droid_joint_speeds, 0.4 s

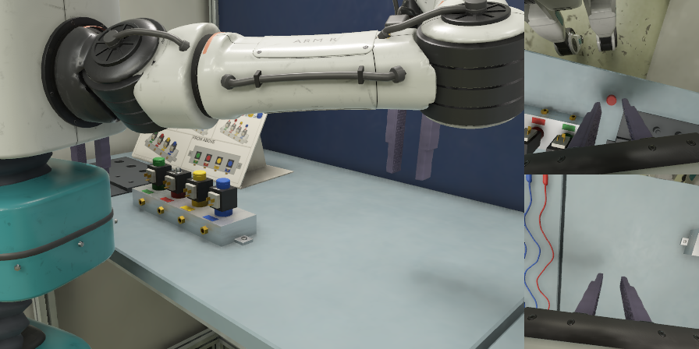R joints 136 86 -117 107 -81 107 41, 358 -462 145, 1 1 -100, 34 94 2, 36. L joints 100 41 -98 126 95 -85 -94, 345 137 42, 0 1 -100, -4 100 1, 43. Torso joints 357. Base. Camera -366 -581 339, 86 42 -28, 44 -90 1

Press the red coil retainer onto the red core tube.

[-0.05, 0.03, -0.01, -0.09, -0.06, -0.01, -0.12, 0.72, -0.01, -0.01, 0.00, -0.01, -0.01, 0.00, 0.01, 0.66, 0.000, 0.000, 0.000, 0.000]
